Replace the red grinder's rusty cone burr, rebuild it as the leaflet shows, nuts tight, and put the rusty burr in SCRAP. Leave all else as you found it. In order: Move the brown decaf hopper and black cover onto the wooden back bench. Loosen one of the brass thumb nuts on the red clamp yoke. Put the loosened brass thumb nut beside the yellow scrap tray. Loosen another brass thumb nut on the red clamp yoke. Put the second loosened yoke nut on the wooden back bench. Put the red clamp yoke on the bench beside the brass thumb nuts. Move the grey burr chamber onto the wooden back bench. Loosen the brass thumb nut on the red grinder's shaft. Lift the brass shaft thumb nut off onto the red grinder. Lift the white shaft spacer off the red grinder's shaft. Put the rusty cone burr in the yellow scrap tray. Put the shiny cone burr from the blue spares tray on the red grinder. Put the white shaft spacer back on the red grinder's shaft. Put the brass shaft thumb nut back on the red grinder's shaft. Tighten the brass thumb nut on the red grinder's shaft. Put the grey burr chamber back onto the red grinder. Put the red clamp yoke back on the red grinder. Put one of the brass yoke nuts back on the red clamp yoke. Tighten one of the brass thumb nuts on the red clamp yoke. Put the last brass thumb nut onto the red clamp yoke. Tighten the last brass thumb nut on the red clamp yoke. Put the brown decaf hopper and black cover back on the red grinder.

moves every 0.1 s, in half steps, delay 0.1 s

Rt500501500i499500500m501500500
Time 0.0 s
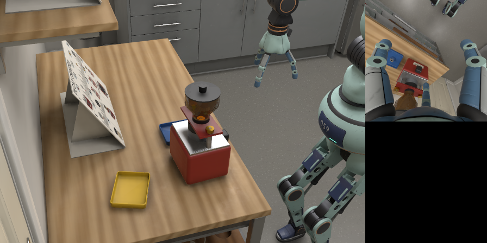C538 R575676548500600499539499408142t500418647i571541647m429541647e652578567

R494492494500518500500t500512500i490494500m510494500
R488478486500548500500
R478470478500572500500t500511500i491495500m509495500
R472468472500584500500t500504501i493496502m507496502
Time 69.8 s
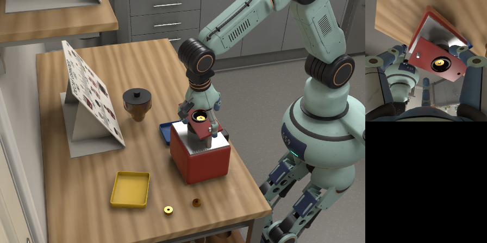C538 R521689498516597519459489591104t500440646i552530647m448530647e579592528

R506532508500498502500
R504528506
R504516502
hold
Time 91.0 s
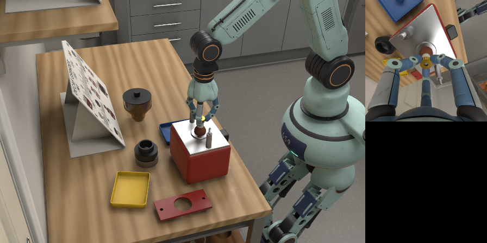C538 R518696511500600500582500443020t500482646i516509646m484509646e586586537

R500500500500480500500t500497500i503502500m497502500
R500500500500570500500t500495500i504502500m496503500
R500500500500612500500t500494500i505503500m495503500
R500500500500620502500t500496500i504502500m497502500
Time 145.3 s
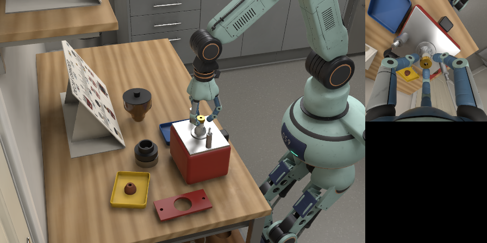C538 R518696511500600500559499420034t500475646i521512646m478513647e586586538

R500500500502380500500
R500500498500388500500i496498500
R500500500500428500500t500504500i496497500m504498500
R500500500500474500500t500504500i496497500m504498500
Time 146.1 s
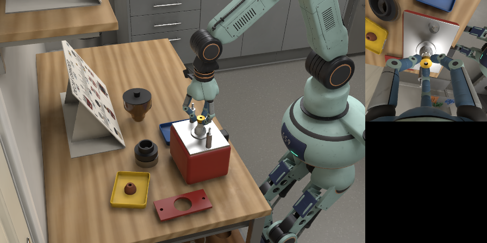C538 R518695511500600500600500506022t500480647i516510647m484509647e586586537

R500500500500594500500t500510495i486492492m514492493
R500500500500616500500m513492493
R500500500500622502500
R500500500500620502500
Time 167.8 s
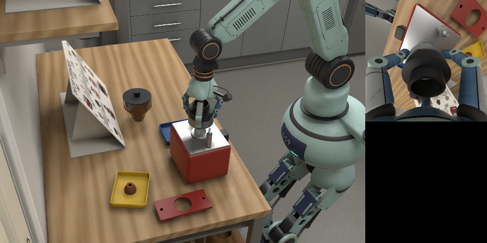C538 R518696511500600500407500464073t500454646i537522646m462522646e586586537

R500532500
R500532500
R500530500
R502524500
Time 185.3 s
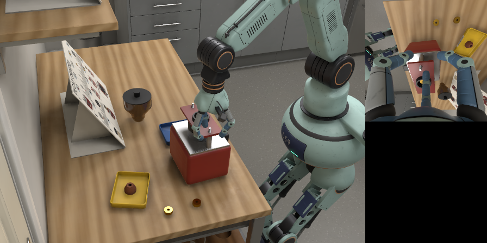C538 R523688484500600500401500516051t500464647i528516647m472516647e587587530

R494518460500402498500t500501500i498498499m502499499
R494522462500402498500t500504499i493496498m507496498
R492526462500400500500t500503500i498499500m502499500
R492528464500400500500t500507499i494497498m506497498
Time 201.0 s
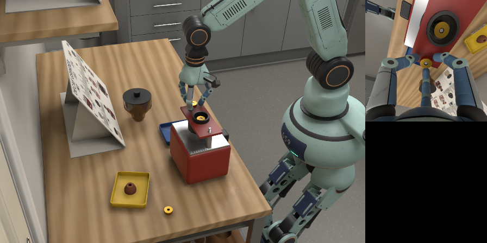C538 R512693527500600500407500463035t500475647i522513647m478512647e585586542

R500500500500380500500
R500500500502380498500
R500500500502380500500
R500500498500380500500
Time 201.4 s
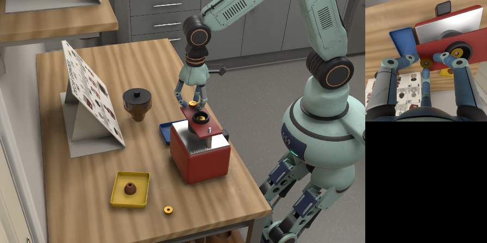C538 R512693527500600500471500404035t500475647i522513647m478512647e585586542

R500500500500380498500
R500500500500382498500
R500500500500382500500
R500500500500380500500t500505500i495497500m505497500
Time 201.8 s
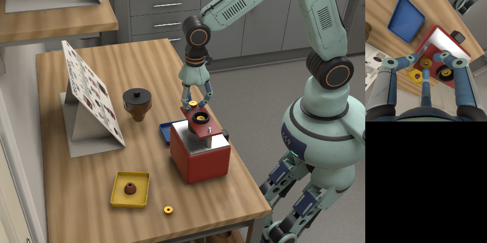C538 R512693527500600500556500417035t500475647i522513647m478512647e585586542

R500500500500378500500
R500500500500388500500t500505500i494497500m505497500
R500500500500430500500t500505500i494497499m505497499
R500500500500476500500t500505500i494497499m505497499
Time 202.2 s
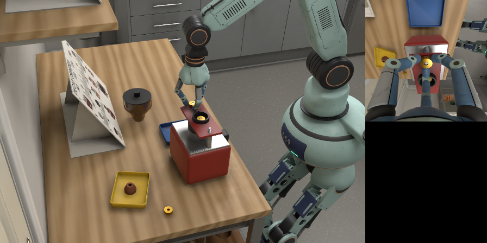C538 R512693527500600500599500487024t500480647i517510647m483510647e585586542

Rt500503500i499499499m501500499
Rt500504498i494496497m506497497
R500500500500508500500t500508496i488492494m512494494
R500500500500550500500t500514493i481488489m519490490
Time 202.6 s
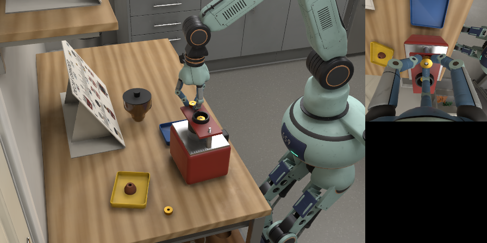C538 R512693527500600500600500490022t500482647i516510647m483509647e585586542

R500500500500596502500t500516491i477487486m522488487
R500500500500616502500t500516491
R500498500500620500500
R500498500500620500500m520487487
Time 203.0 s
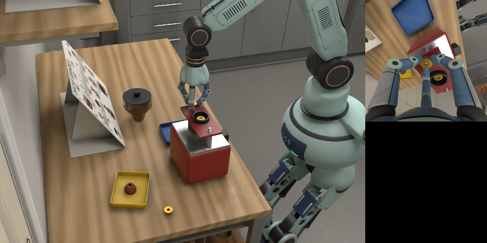C538 R512693527500600500571500429019t500482646i516509647m485509646e585586542

R500498500500620500500
R500498500500620500500
R500498500500622502500
R500498500500622502500
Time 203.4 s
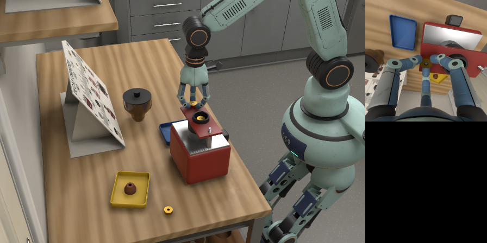C538 R512693527500600500489500401019t500482646i515509647m485508646e585586542

R500498500500622500500
R500498500500620500500
R500498500500620502500
R500498500500620502500
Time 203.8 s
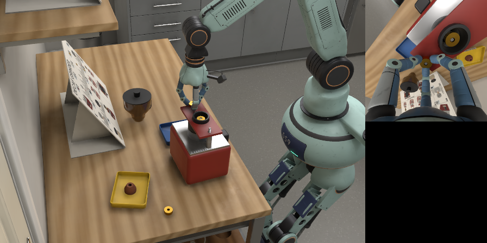C538 R512693527500600500415500447019t500482646i515509647m485508646e585586541

R500498500498620502500
R500498500498620500500
R500498500500620500500
R500498500500622500500
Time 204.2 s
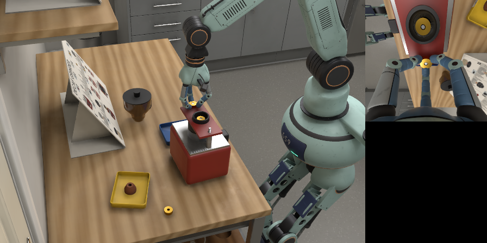C538 R512693527500600500406500533019t500482646i515509647m484508646e585586542

R500498500500620502500
R500498500500620502500
R500498500500620500500
R500498500500620500500
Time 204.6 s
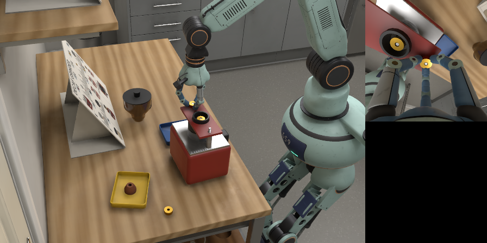C538 R512693527500600500468500595019t500482646i515509647m484508646e585586542

R500498500500620502500t500512494i483491490m516491491
R500498500500618502500t500504498i494497497m506497497
R500498500500602500500t500499500i501500500m499500500
R500498500500520500500t500497500i503502500m497501500
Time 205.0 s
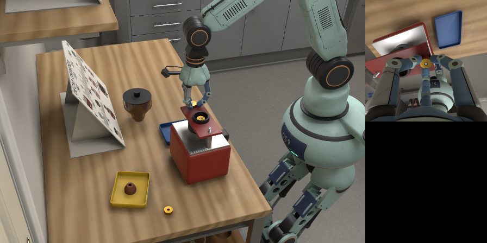C538 R512693527500600500552500585021t500481646i516509647m484509646e585586542

R500498500500432500500t500495500i504503500m496502500
R500498500500388500500t500494500i506503500m495504500
R500500500500382500500t500496500
R500500500500380498500i503501500m498502500
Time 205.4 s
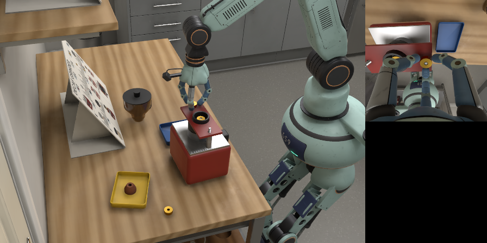C538 R512693527500600500508500600032t500476646i520512647m479511647e585586542

R500500500500378498500
R500500500500378500500
R500500500500380500500
R500500500500382500500
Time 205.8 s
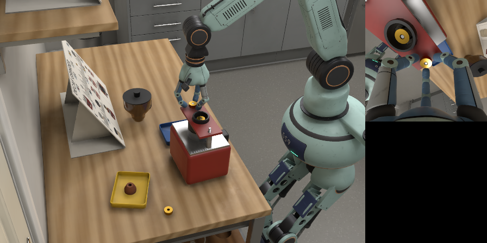C538 R512693527500600500426500568035t500475646i522513647m478512647e585586542

R500500500500380498500
R500500500502380498500
R500500500500380500500
R500500500500380500500
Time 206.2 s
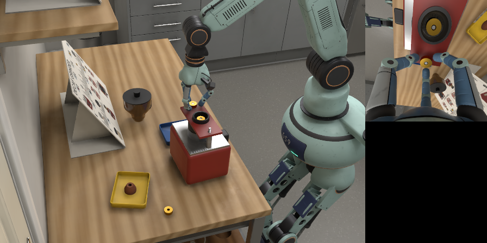C538 R512693527500600500401500484035t500475646i522513647m478512647e585586542

R500500500500382500500
R500500498500380498500
R500500500502380498500
R500500500502378500500
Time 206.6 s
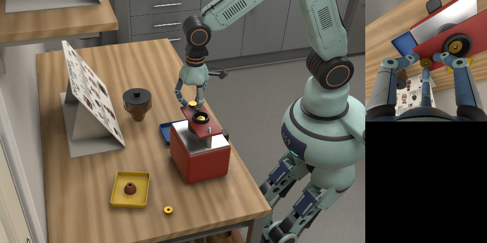C538 R512693527500600500450500413035t500475646i522513647m478512647e585586542

R500500500500380500500
R500500500500380500500
R500500500500380500500
R500500500500380498500
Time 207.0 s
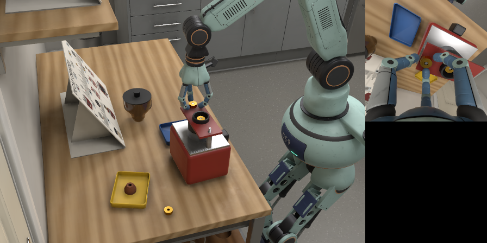C538 R512693527500600500537500407035t500475646i522513647m478512647e585586542

R500500500502380498500t500504501i495497500m505498500
R500500500500380500500
R500500500500388500500t500504500i495497500
R500500500500430500500t500506500i494497500m505497500
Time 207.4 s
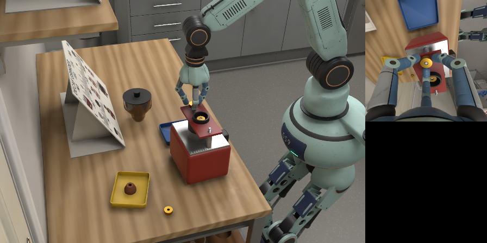C538 R512693527500600500596500471027t500478647i519510647m482511647e585586542

R500500500500476500500t500506500i495497500m504497500
R500500500500496500500i499499499m504497500
Rt500504498i493496496m505497497
R500502500500508500500t500510494i485491491m514492492
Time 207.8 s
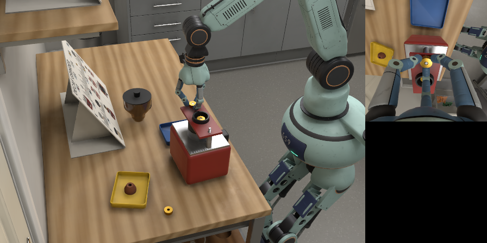C538 R512693527500600500600500491022t500481648i517510648m484510648e585586542

R500502500500548500500t500512493i482489490m516491490
R500500500500590500500i483490491
R500500500500610502500t500513494i482491490m516491491
R500500500500614502500t500514493i480490489m517489490
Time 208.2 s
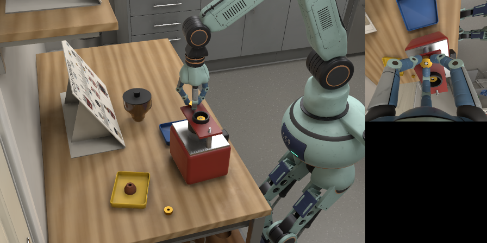C538 R512693527500600500586500448020t500482646i516508647m485509646e585586542

R500498500500614500500t500516492i478489487m519488488
R500500500500616500500t500517491i477488486m520488487
R500500500500616502500
R500498500500616502500i478488487
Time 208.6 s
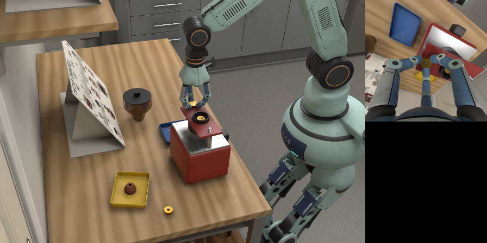C538 R512693527500600500517500401019t500482646i515509646m485509646e585586542

R500498500498614500500
R500500500498614500500
R500500500500614500500
R500498500500614500500
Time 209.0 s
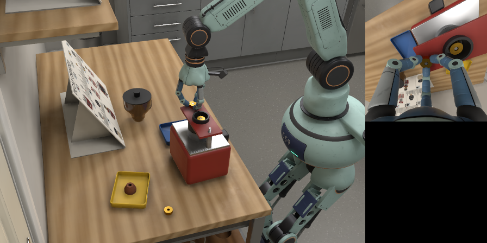C538 R512693527500600500437500423019t500482646i516509646m485509646e585586542

R500498500500616502500
R500500500500614502500
R500500500500614500500
R500498500500614500500
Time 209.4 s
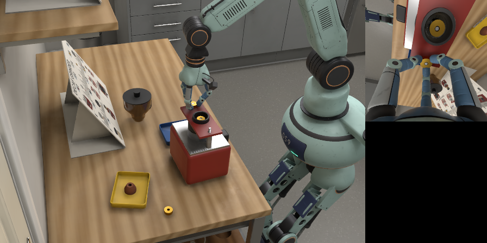C538 R512693527500600500400500497019t500483646i516509646m485509646e585586542

R500498500500616502500
R500500500500614502500
R500500500500614500500
R500498500500616500500
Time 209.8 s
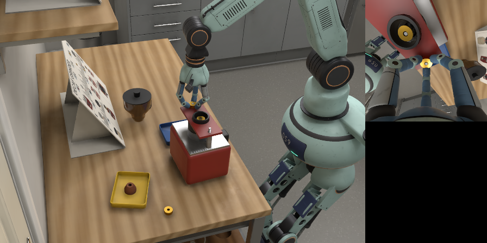C538 R512693527500600500433500574019t500483646i516508646m485510646e585586542

R500500500500614502500t500514493i480491489m517488490
R498500500500614502500i479492489m516487490
R498498500500614502500i477493488m515485489
R500500500500608500500t500516492i475495487m516480487
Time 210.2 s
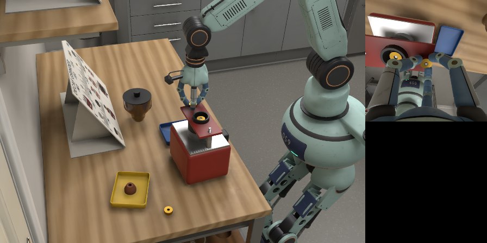C538 R511693527500600500512500599020t500483646i517503646m488514646e585586542

R502500500500568500500i475499488m515477487
Ri475501489m514475487
R504498498500504500500t500516492i476503490m513474487
Ri476504489m512473486
